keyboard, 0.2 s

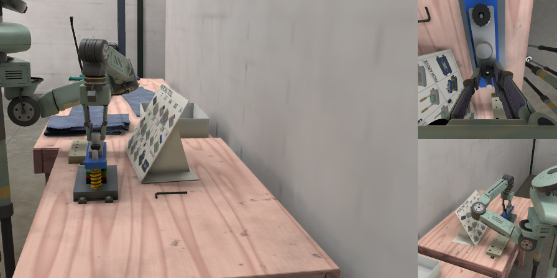R -324 347 1355, 0 100 1, -99 0 -10, 25. Base. Camera 497, 1 25 97, 100 -4 0

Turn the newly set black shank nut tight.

> e1 x4
